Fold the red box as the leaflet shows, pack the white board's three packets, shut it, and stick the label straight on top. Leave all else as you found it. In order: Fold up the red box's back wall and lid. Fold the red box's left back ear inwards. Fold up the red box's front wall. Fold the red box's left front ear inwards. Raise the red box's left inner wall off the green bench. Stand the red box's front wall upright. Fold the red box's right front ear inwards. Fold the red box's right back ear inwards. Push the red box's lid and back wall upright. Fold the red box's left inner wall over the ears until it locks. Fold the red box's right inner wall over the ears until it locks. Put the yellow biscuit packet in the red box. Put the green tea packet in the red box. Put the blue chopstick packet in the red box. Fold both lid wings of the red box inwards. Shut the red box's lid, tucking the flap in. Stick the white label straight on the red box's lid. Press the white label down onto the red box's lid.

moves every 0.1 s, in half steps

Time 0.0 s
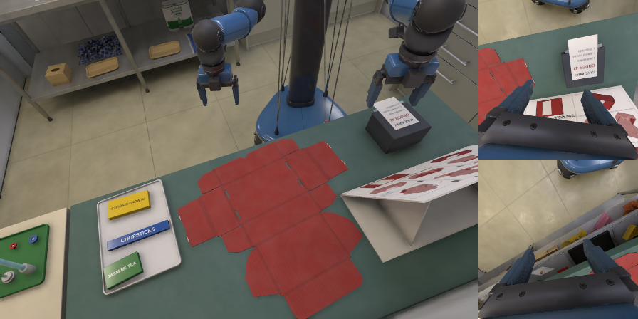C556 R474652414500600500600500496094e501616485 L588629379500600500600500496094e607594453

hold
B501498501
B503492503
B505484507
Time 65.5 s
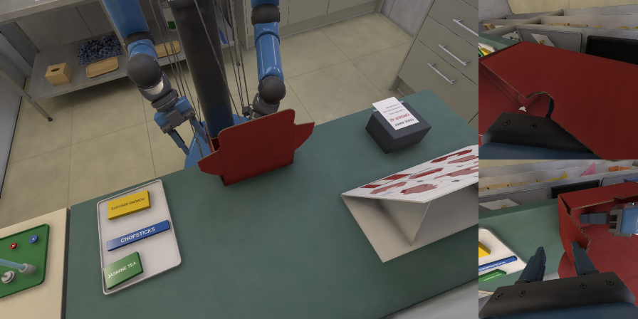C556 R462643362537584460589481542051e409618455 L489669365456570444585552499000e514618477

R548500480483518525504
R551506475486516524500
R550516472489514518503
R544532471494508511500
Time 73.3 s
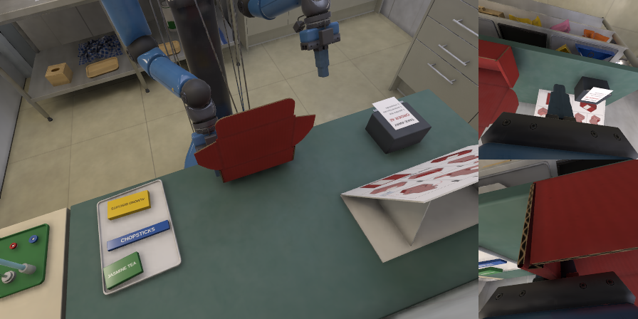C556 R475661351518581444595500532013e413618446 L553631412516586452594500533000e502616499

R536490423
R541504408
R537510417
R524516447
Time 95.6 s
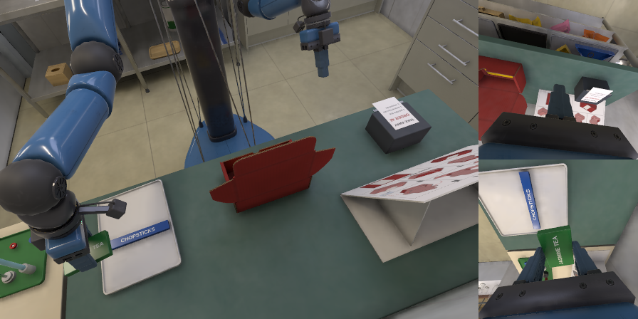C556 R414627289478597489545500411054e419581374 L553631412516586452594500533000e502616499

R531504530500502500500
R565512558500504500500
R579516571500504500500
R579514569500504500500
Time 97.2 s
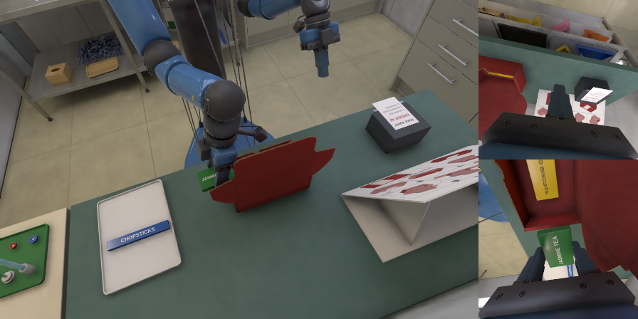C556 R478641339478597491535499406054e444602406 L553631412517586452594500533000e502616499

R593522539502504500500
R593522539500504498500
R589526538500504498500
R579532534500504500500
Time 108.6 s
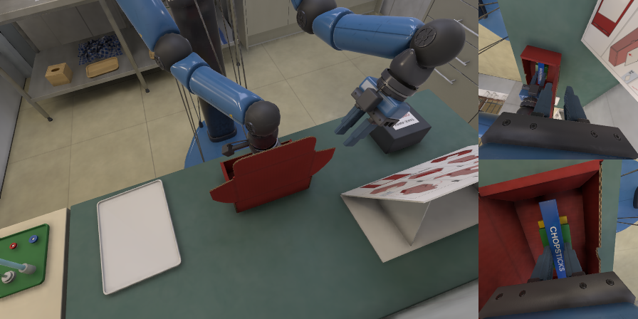C556 R506663350500600500469500595029e450599407 L551622347450585483536502407026e544592426

hold
hold
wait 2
R500500500
R498480500
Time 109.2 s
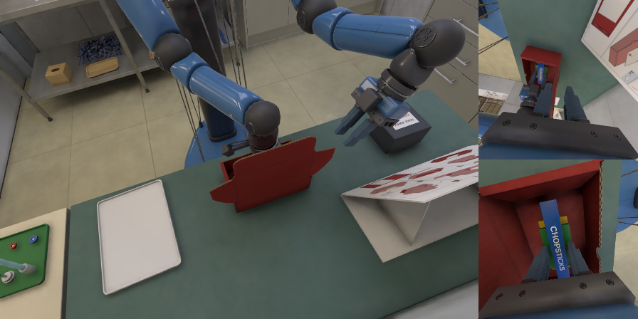C556 R506662350500600500469500595037e450599407 L551622347450585483536502407026e544592426

R496436497500500498500
R485406493501500494500
R468402484504500491500
R453408477504500487496
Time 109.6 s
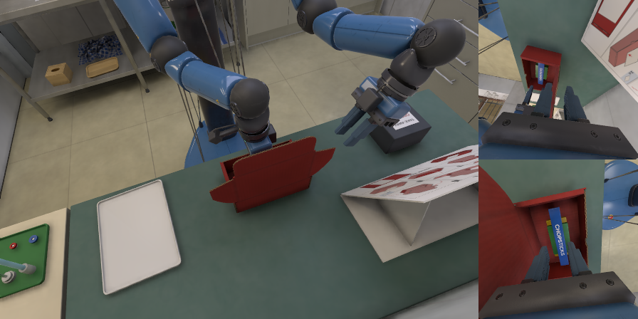C556 R501643348506600502469500595037e448600407 L551622347450585483536502407026e544592426

R450410473502500480500
R450410471494502475494
R451410469485504469500
R451410467481506468500
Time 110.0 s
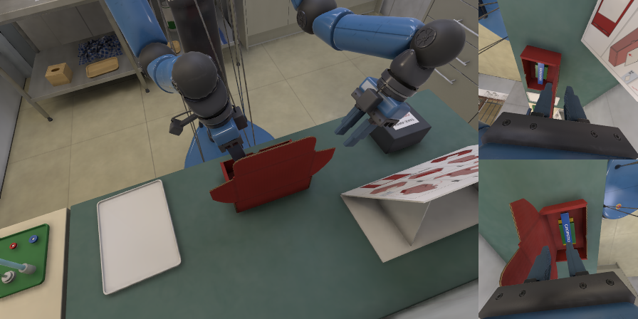C556 R490623341526596494472513595031e439603405 L551622347450585483536502407026e544592426

R449412465483506469500
R449432456490504474496
R446476440505500485500
R452516428519496497500
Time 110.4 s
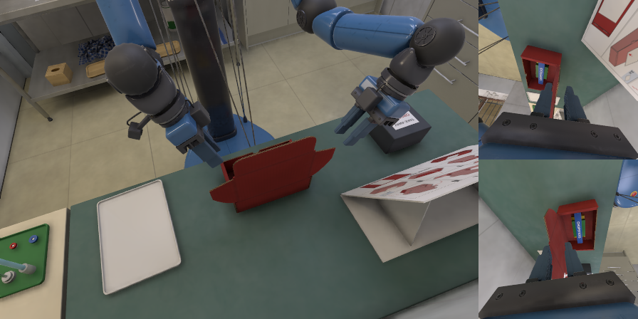C556 R479613330541591492476519595027e431602400 L551622347450585483536502407026e544592426

R458544428528492505500
R467548443527490507500
R483528473515494505500
R495506495504498501500
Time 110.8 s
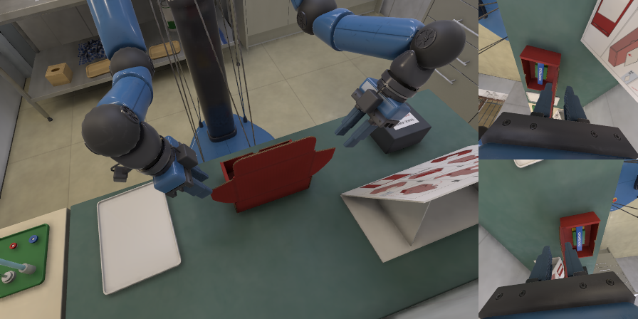C556 R474621320538592509471503596027e430593387 L551622347450585483536502407026e544592426

R499498504500500500500
hold
hold
hold
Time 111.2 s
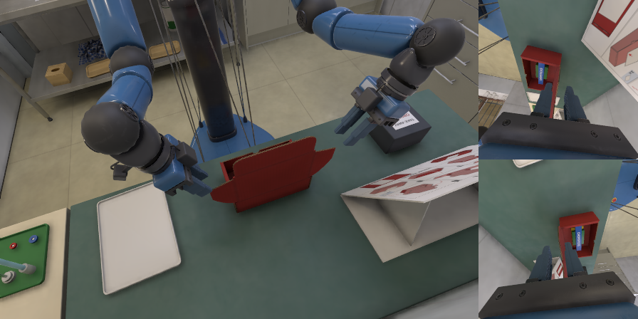C556 R474620320538592508471503596027e430593387 L551622347450585483536502407026e544592426

R502502498
L498500500
hold
hold
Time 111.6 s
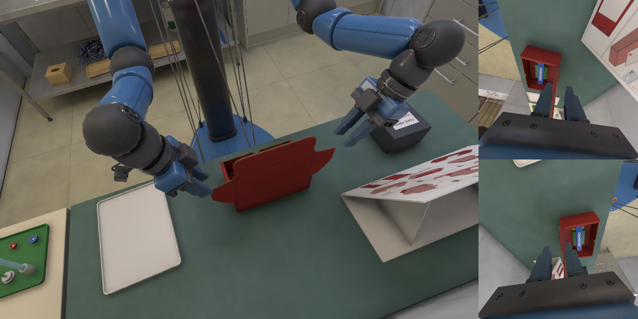C556 R474621320538592508471503596027e430593387 L551622347450585483536502407026e544592426

hold
R507528505504500503497 L485524495498496500500
R516554511508500503495 L471548493498492500496
R520558512506500503500 L467552492498494500500
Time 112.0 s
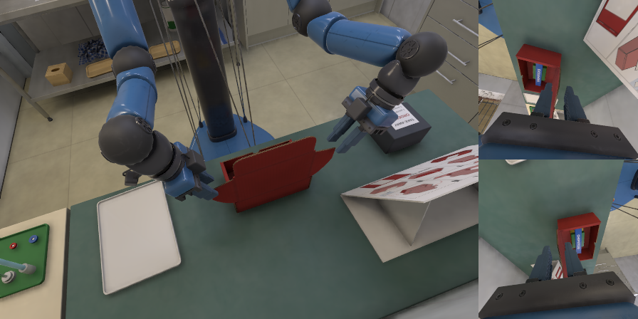C556 R476628322536593512471499596022e431594388 L546629346451585481539501408026e541594427

R517544507 L473540491
R509524504 L487524496
hold
hold
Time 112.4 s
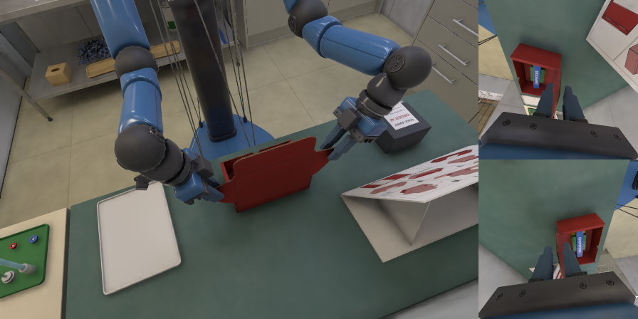C556 R478633322536593512471499596022e432595389 L544633345451585480539501408022e539596428

R500500502500500500492 L500498500500498500492
hold
R500500500500500500494 L498500500500500500494
hold
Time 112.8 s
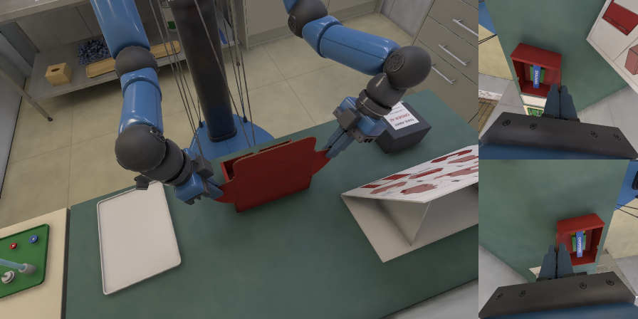C556 R478633322536593512471499596007e432595390 L544633345451585480540501408006e539596428

R500498500500500500497 L500498500500500500497
hold
hold
R500498500500500500497
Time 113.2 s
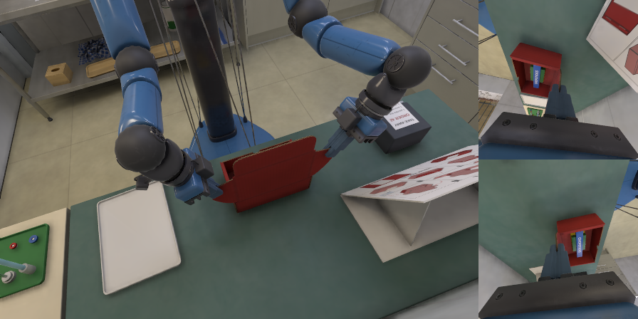C556 R478633322536593512471499596002e432595389 L544633345451585480540501408002e539596428

R500498502500502500500 L500498502500498500497
R499498506498516500500 L497498508498486500500
R496500511498528500500 L494500511498474500500
R497500518498534500500 L491500515498468500500
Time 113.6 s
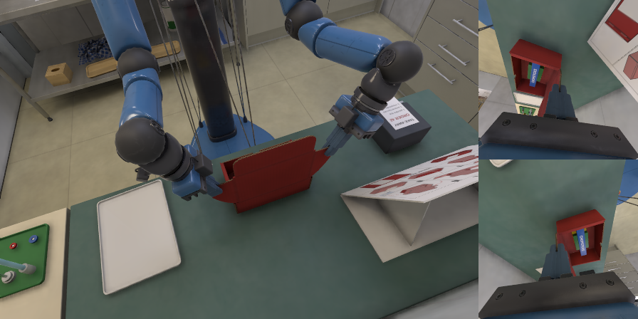C556 R478633324537593506484500599002e431598393 L543633346455585473552500414002e537599432

R497498518498534500500 L491498515498466500500
R499500516498534498500 L492500513498466500500
R500500514498536498500 L490500510498466500500
R501500514500536500500 L490500510498466500500
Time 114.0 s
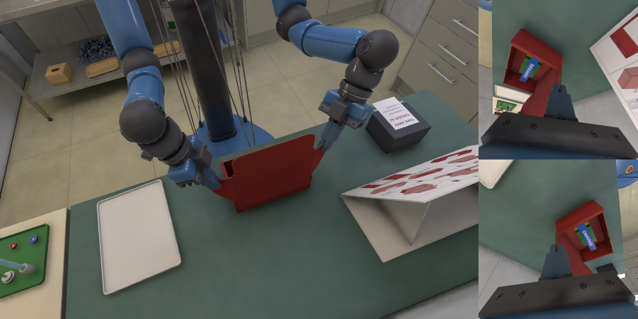C556 R477633327538592494511502599002e429604401 L541633349464584460572498431002e532606441

R501500514500534500500 L490500510498466502500
R501500514498534498500 L490500510498468502500
R503500515498534498500 L488500508498468500500
R504500513498536498500 L488502508498466500500
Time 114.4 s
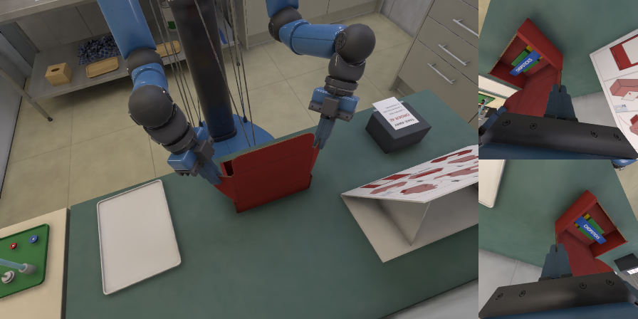C556 R478633330536592483537502593002e428608408 L539633351475584451587497451002e527611449

R506500513498534498500 L486502508498466502500
R506500513498534498500 L486502508498466502500
R508500514498534498500 L487500506498468502500
R508502514500534498500 L487500504498468502500
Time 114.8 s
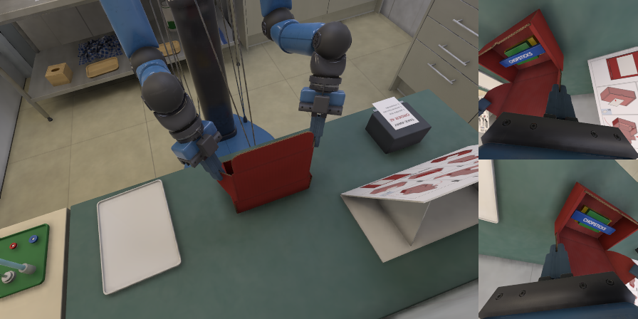C556 R479633333531591473560503580002e428610414 L536633352488583445597497475002e522614455

R508500512500534498500 L487500504498468502500
R508500512498534498500 L485502503498468502500
R508500510498534498500 L485502503498466502500
R510500510499534496500 L486500501498466502500
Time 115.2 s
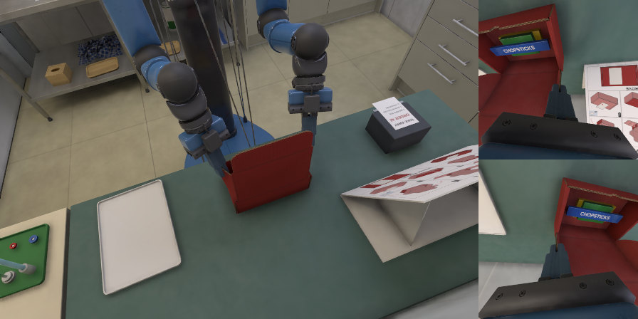C556 R481633335525590465579502561002e429612418 L533634353503582442600498502002e519615459

R510502510499534496500 L486502501496468501500
R510502512495532495500 L485504505492470501500
R508504514491530492500 L486506508486472500500
R507506518487528492500 L486508510482474499500
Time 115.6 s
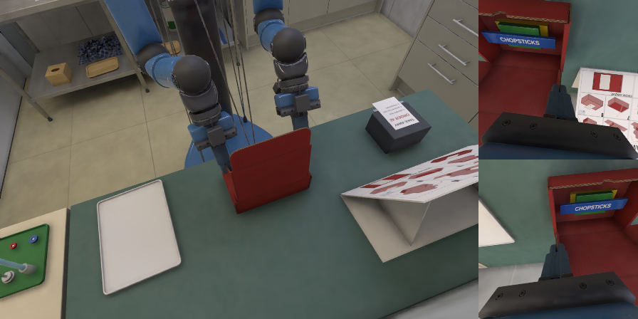C556 R483634338519587454592501540002e429613423 L531635354517577438597499525002e515616464

R507508519484528489500 L486510510480474498500
R505510517482524489500 L486512512478478498500
R503512517480518488500 L488514512474484495500
R499516518476510488500 L491518515471494493500
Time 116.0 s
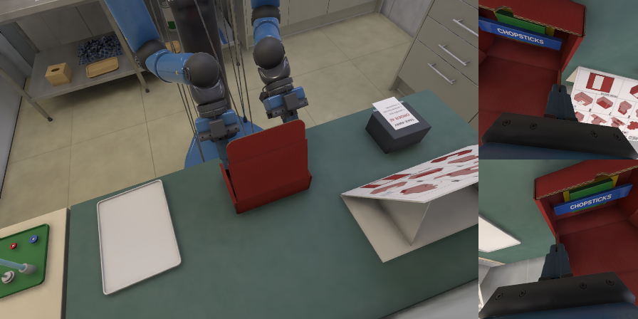C556 R484637341517577438597498524002e424616433 L528637356529564429592502539002e514618474

R495520519472502489500 L495522517469500490500
R493522519469496490500 L496524520468502488500
R493522517467496492500 L496524520468502488500
R493524515467498492500 L497526516468504486500
